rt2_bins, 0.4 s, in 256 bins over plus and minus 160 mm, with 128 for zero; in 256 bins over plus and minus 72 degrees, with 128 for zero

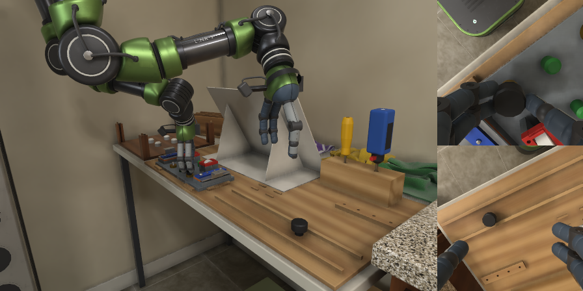R 415 -419 197, 0 0 -100, 35 94 0, 89, tips 0 -54 146, 12 52 148, -12 52 148. L 388 -64 56, 0 0 -100, 68 74 0, 25, tips 0 22 145, 12 -20 146, -12 -19 146. Base. Camera -18 -831 366, 54 80 -28, 82 -57 -5

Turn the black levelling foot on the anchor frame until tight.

0 128 128 128 128 128 128 1 128 122 127 128 133 127 128 133 127 128 128 128 128 128 128 236 128 128 128 128 128 128 128 128 128 128 128 128
